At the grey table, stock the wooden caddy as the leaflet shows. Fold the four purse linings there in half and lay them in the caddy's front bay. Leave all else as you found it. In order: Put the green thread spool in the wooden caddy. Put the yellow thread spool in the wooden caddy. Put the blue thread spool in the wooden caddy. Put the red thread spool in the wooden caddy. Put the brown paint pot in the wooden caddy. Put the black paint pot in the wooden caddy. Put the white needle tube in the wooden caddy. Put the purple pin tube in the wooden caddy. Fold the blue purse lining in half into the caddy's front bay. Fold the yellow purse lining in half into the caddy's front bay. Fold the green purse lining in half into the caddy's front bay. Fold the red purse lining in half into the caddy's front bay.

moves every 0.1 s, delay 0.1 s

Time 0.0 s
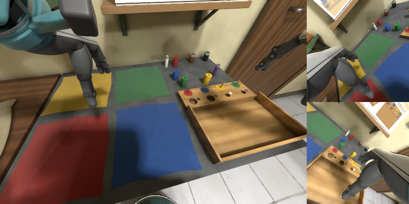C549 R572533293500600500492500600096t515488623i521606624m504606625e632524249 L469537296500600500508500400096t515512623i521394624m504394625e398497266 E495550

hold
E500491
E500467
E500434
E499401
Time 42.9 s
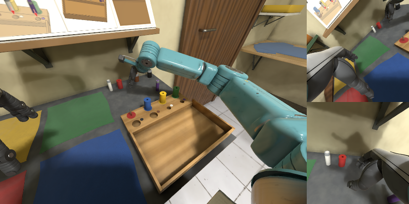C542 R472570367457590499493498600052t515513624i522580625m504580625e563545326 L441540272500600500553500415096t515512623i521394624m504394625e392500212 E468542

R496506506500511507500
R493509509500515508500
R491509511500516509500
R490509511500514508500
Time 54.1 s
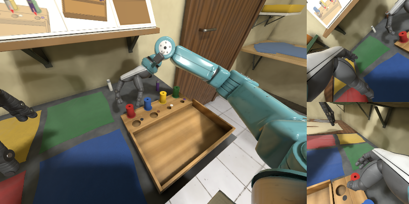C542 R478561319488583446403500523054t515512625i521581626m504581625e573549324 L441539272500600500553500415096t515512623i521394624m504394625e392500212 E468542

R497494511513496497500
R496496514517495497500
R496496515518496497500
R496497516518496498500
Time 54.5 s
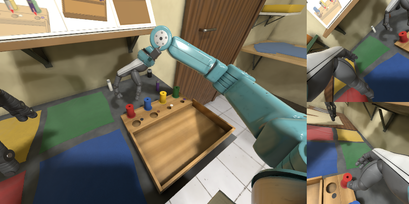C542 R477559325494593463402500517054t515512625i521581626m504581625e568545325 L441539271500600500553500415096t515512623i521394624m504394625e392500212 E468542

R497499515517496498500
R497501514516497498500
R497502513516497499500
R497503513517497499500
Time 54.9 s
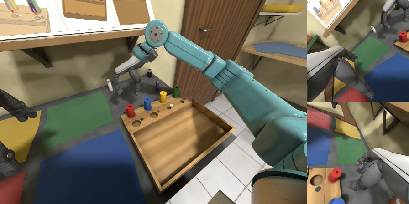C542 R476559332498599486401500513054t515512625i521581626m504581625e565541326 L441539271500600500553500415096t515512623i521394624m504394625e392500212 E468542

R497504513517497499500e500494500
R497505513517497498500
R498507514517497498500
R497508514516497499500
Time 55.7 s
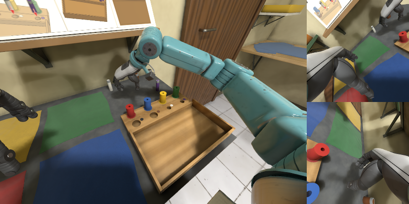C542 R474564346501595532400500503054t515512625i521581626m504581625e565540326 L441540272500600500553500415096t515512623i521394624m504394625e392500212 E468542

R498510524511497500500
R499510527510497500500
R501511531509497500500
R503513536508497500500
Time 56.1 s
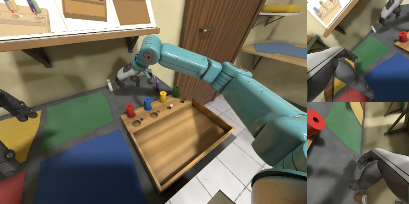C542 R473568357500589546400500499054t515512625i521581626m504581625e565542326 L441540272500600500553500415096t515512623i521394624m504394625e392500212 E468542

R504514541508497500500
R504514542507498501500e499504500
R503512536506498501500
R503509528504498500500
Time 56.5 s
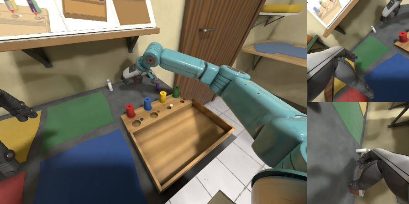C542 R475574374498584555400500495054t515512625i521581626m504581625e565545326 L441540272500600500553500415096t515512623i521394624m504394625e392500212 E468542

R501505516502499500500
hold
R500500500
hold
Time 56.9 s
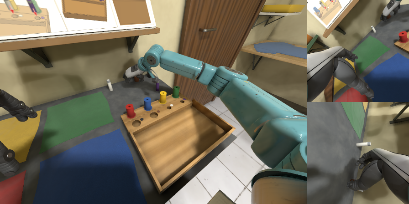C542 R475576380497582557400500494054t515512625i521581626m504581625e564546326 L441540272500600500553500415096t515512623i521394624m504394625e392500212 E468542

hold
R499500509
R498501519
R498501525
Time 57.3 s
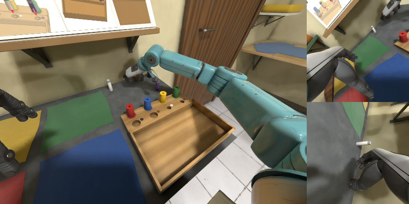C542 R475576383497582557400500494054t515512625i521581626m504581625e563546326 L441540272500600500553500415096t515512623i521394624m504394625e392500212 E468542

R498501526
R498500524
R498500520
R499500515
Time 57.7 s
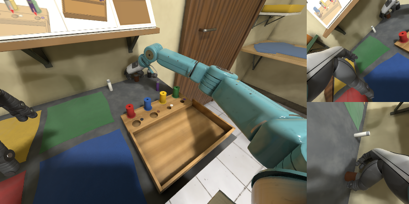C542 R474576393497582557400500494054t515512625i521581626m504581625e556545326 L441540272500600500553500415096t515512623i521394624m504394625e392500212 E468542

R499499509
R500499505
hold
hold
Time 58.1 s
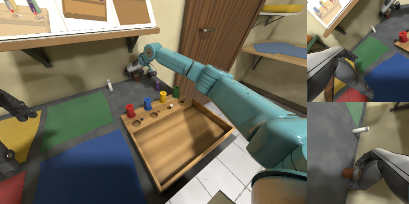C542 R474576396497582557400500494054t515512625i521581626m504581625e552545326 L441540272500600500553500415096t515512623i521394624m504394625e392500212 E468542

hold
Rt500507500i500495500m500495500
hold
Rt500506500i500495500m500495500
Rt500505500i500494500m500495500
Rt500504500i500494500m500495500
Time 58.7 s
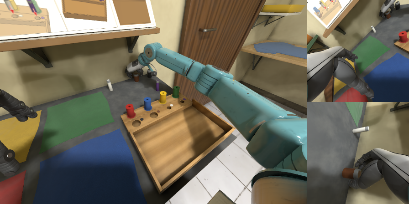C542 R474576396497582557400500494043t515518625i521576626m504576625e552545326 L441540272500600500553500415096t515512623i521394624m504394625e392500212 E468542

Rt500504500i500494500m500495500
Rt500504500i500494500m500495500
Rt500505500i500494500m500495500
Rt500505500i500494500m500495500
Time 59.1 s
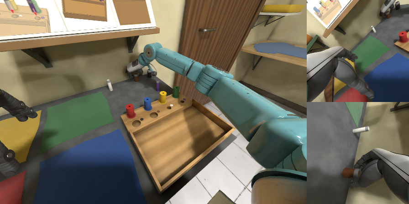C542 R474576396497582557400500494031t515523625i521568626m504570625e552545326 L441540272500600500553500415096t515512623i521394624m504394625e392500212 E468542

Rt500500499i500499500m500495500
Rt500503499i500497499m500499500
Rt500508498i499494498
Rt501513498i499492498m501498499
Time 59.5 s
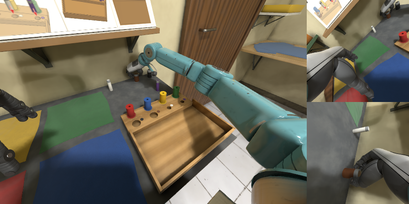C542 R474576396497582557400500494028t515523625i522566626m504566626e552545326 L441540272500600500553500415096t515512623i521394624m504394625e392500212 E468542

Rt501516497i499491498m501496499
Rt501514497m500496498
Ri500490497
hold
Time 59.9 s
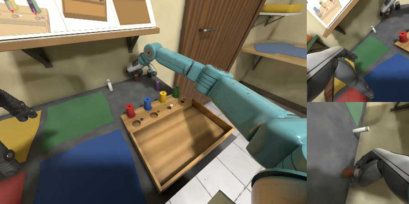C542 R474576396497582557400500494026t515525625i521566626m504566626e552545326 L441540272500600500553500415096t515512623i521394624m504394625e392500212 E468542

Rt502513497
hold
hold
R500499497
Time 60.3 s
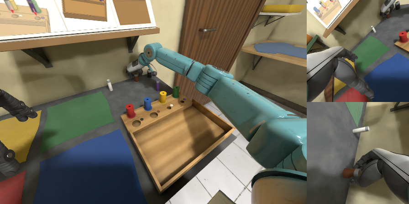C542 R474576396497582557400500494026t515525625i522565626m504566625e552545326 L441540272500600500553500415096t515512623i521394624m504394625e392500212 E468542

R501497493500499500500
R504496484500498500500
R506497473500496500500
R510498461500493500500e535501498
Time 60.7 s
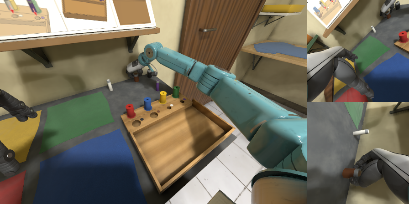C542 R474575393496582557400500493026t515525625i522565626m504566625e555545326 L441540272500600500553500415096t515512623i521394624m504394625e392500212 E468542

R512498452500489500500e540501496
R513493450500486501500e536500495
R512489453499485500500e531498494
R512482456499484500500
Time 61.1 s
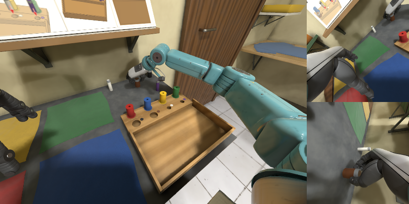C542 R478573375488581557402500479026t515525625i522565626m504566625e571546325 L441540271500600500553500415096t515512623i521394624m504394625e392500212 E468542

R512478457500482500500
R513475458500482500500
R514472460499482500500
R515470462499482500500
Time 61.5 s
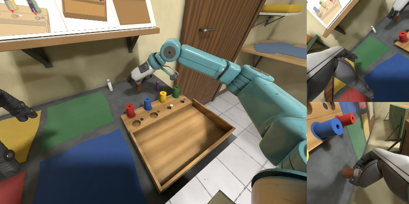C542 R482566359476581553409500459026t515525625i522565626m504566625e581543322 L441540272500600500553500415096t515512623i521394624m504394625e392500212 E468542

R516470463499483500500
R519477462499484500500
R523487460499485499500e522493490
R527495458498486499500e528495486
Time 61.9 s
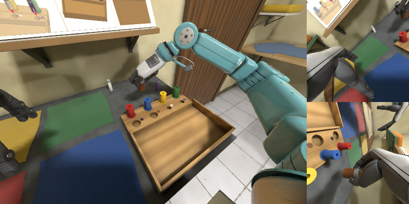C542 R490554340463582544423500436026t515525625i522565626m504566625e587540320 L441540272500600500553500415096t515512623i521394624m504394625e392500212 E468542

R528498457497488499500e528496484
R523503464497492499500
R517510474498495499500
R510520484498498500500
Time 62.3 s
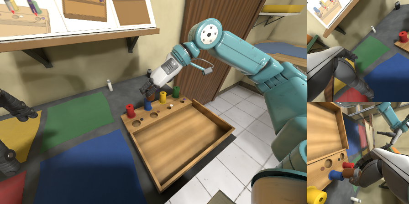C542 R500554323458583536434499425026t515525625i522565626m504566625e598539314 L441540272500600500553500415096t515512623i521394624m504394625e392500212 E468542

R506528491
R503528496
R501524499
R499517500
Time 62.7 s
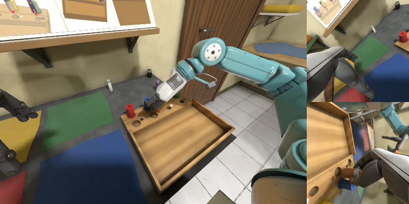C542 R503564318457584534435498424026t515525625i522565626m504566625e604540309 L441540272500600500553500415096t515512623i521394624m504394625e392500212 E468542

R500512501
hold
R500502500
hold
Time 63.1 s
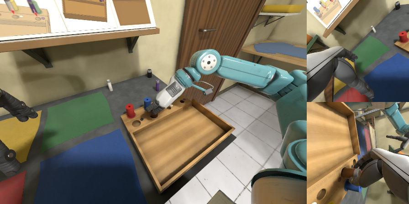C542 R503569318457584534436498424026t515525625i522565626m504566625e605542308 L441540272500600500553500415096t515512623i521394624m504394625e392500212 E468542

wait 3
R499500499
R499502499
R499503499
R500505500
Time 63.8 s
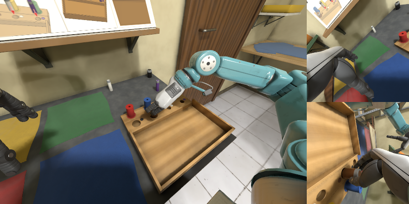C542 R503570318457584534436498424026t515525625i522565626m504566625e605542308 L441540272500600500553500415096t515512623i521394624m504394625e392500212 E468542

R500506500
R500508500
R500508500
R500507500
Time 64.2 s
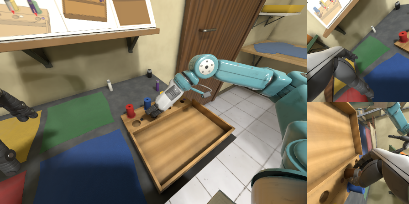C542 R502573318457584534436498424026t515525625i522565626m504566625e605542308 L441540272500600500553500415096t515512623i521394624m504394625e392500212 E468542

R500506500
hold
hold
R500501500
hold
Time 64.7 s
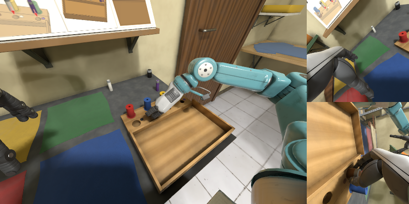C542 R502574318457584534436498424025t515525625i522565626m504566625e605543308 L441540272500600500553500415096t515512623i521394624m504394625e392500212 E468542

hold
Rt501507499i499495499m500498500
Rt501500500i500500501m500499500
Rt500499500i500501500m500501500
Rt500499500i500501500m500502500
Rt500498500i500502500m500503500
Rt500497500i500503500m500503500
Rt500492500i500510499m500508500
Rt501492500i500511499m500510500
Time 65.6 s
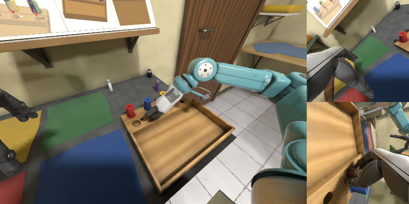C542 R502575318457584534436498424032t514522625i522568626m504569625e605543308 L441540272500600500553500415096t515512623i521394624m504394625e392500212 E468542

hold
hold
hold
hold
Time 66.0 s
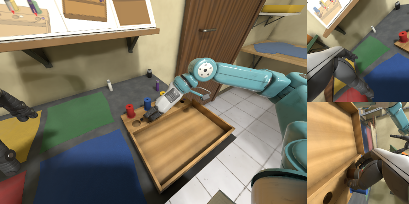C542 R502575318457584534436498424050t515514625i522579625m504579625e605543308 L441540272500600500553500415096t515512623i521394624m504394625e392500212 E468542

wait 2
R501491499
R501482499
R500475499
R499472501501501500500
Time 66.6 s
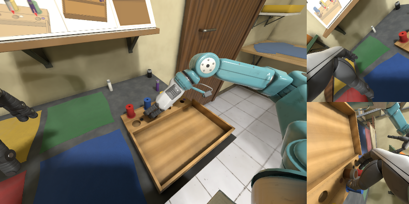C542 R503570318457584534436498424050t515514625i522579625m504579625e605542308 L441540272500600500553500415096t515512623i521394624m504394625e392500212 E468542

R494470512502506501500
R488472523503511501500e485493512
R483483532503514500500
R481495537502516500500
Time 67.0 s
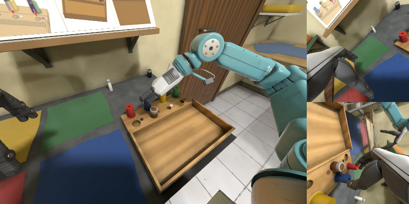C542 R500558324460582541428500431050t515514625i522579625m504579625e601540311 L441540272500600500553500415096t515512623i521394624m504394625e392500212 E468542

R481503540501518500500
R481505541501518500500
R482507542500518501500
R483508542500517501500
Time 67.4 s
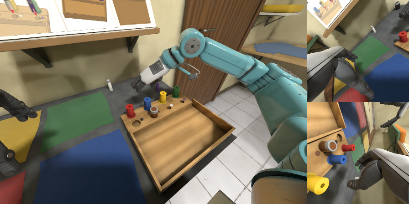C542 R492559341472582550413501450050t515514625i522579625m504579625e592540317 L441540272500600500553500415096t515512623i521394624m504394625e392500212 E468542

R485510543500517501500e480502509
R487512543501516500500e480501508
R490516544501515500500
R492520545501515500500
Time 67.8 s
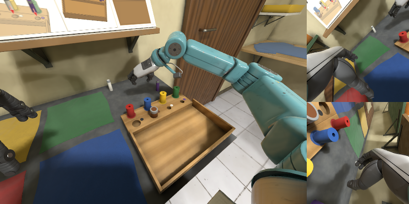C542 R487563359484582555404500472050t515514625i522579625m504579625e583542321 L441540272500600500553500415096t515512623i521394624m504394625e392500212 E468542

R497521544501514500500
R501519542501511500500
R508515540501509500500
R513513538500507500500
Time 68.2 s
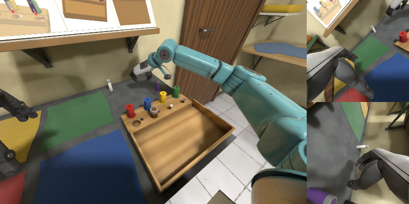C542 R486570377494582557401500490050t515514625i522579625m504579625e575545324 L441540272500600500553500415096t515512623i521394624m504394625e392500212 E468542

R518510536500506501500
R518509535501505500500
R514507533501503500500
R508505531
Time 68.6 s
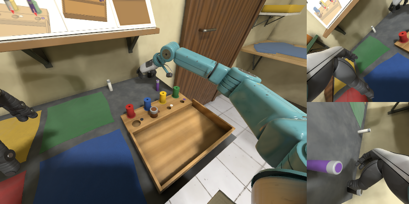C542 R493575392499582558400500498050t515514625i522579625m504579625e573546324 L441540272500600500553500415096t515512623i521394624m504394625e392500212 E468542

R503503529
R500501527
R499500523
R500500520
